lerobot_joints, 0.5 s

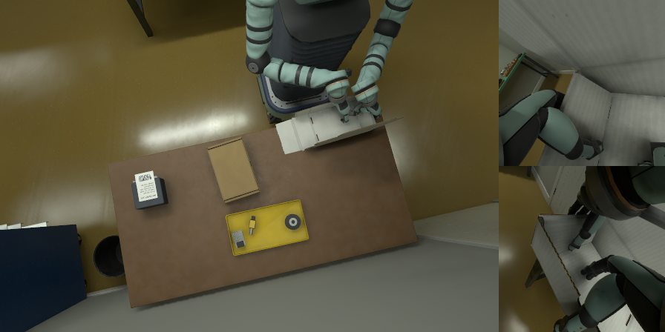R joints 30 15 -46 104 46 -100 66, 393 -4 744, -21 -2 -98, 89 40 -20, 77, tips 13 -3 104, 18 86 105, 3 87 105. L joints 26 -1 -29 92 32 -140 142, 439 96 738, -7 -12 -99, -50 -86 14, 43, tips 14 -12 104, 18 -68 105, 4 -67 105. Torso joints 236. Base. Camera 706 -438 1975, -13 3 -99, 22 97 0
{"right_j1.pos": 29.7, "right_j2.pos": 15.3, "right_j3.pos": -45.7, "right_j4.pos": 103.9, "right_j5.pos": 46.2, "right_j6.pos": -99.8, "right_j7.pos": 66.1, "right_grip.pos": 96, "right_thumb_x.pos": 13.3, "right_thumb_y.pos": -3.4, "right_thumb_z.pos": 103.6, "right_index_x.pos": 17.8, "right_index_y.pos": 86.2, "right_index_z.pos": 105.1, "right_middle_x.pos": 3.4, "right_middle_y.pos": 87.1, "right_middle_z.pos": 104.9, "left_j1.pos": 25.8, "left_j2.pos": -0.6, "left_j3.pos": -28.8, "left_j4.pos": 92.4, "left_j5.pos": 31.9, "left_j6.pos": -139.6, "left_j7.pos": 142.0, "left_grip.pos": 53, "left_thumb_x.pos": 14.2, "left_thumb_y.pos": -12.0, "left_thumb_z.pos": 104.2, "left_index_x.pos": 17.7, "left_index_y.pos": -68.0, "left_index_z.pos": 105.1, "left_middle_x.pos": 3.8, "left_middle_y.pos": -67.2, "left_middle_z.pos": 105.4, "t1.pos": 235.6, "forward.pos": 0.0, "left.pos": 0.0, "turn_left.pos": 0.0}

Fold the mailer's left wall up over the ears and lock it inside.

{"right_j1.pos": 29.9, "right_j2.pos": 15.5, "right_j3.pos": -45.5, "right_j4.pos": 101.9, "right_j5.pos": 48.2, "right_j6.pos": -98.8, "right_j7.pos": 64.6, "right_grip.pos": 95, "right_thumb_x.pos": 10.2, "right_thumb_y.pos": -2.5, "right_thumb_z.pos": 103.7, "right_index_x.pos": 17.8, "right_index_y.pos": 86.2, "right_index_z.pos": 105.1, "right_middle_x.pos": 5.4, "right_middle_y.pos": 86.1, "right_middle_z.pos": 106.9, "left_j1.pos": 25.8, "left_j2.pos": -0.5, "left_j3.pos": -28.3, "left_j4.pos": 92.8, "left_j5.pos": 32.0, "left_j6.pos": -140.0, "left_j7.pos": 141.6, "left_grip.pos": 50, "left_thumb_x.pos": 12.2, "left_thumb_y.pos": -15.0, "left_thumb_z.pos": 104.2, "left_index_x.pos": 17.5, "left_index_y.pos": -67.6, "left_index_z.pos": 106.0, "left_middle_x.pos": 3.8, "left_middle_y.pos": -67.4, "left_middle_z.pos": 105.4, "t1.pos": 235.0, "forward.pos": 0.0, "left.pos": -0.1, "turn_left.pos": 0.0}
